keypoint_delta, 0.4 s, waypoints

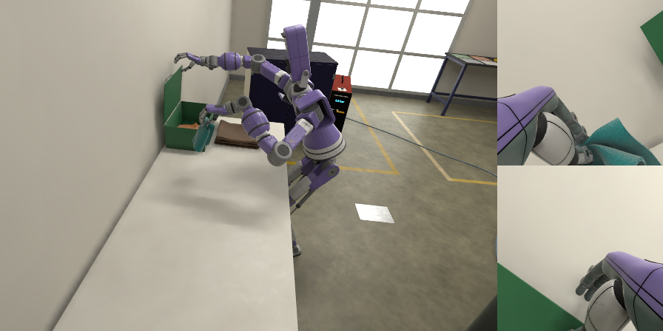R -385 582 1989, -79 56 -25, -53 -83 -17, 50, tips 15 15 124, 21 79 125, 4 79 125, -12 80 122. L -159 674 1393, -50 87 -2, 87 50 4, 4, tips 16 -33 125, 21 -51 126, 8 -53 126, -13 -48 121. Base. Camera 991, 5 54 84, 100 -9 0

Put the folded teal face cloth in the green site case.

R487500431503497487510504483t500500500i500500500m500500500r500500500 L500500500496498499504502500t504461480i497523488m497513493r500500500 B509487459
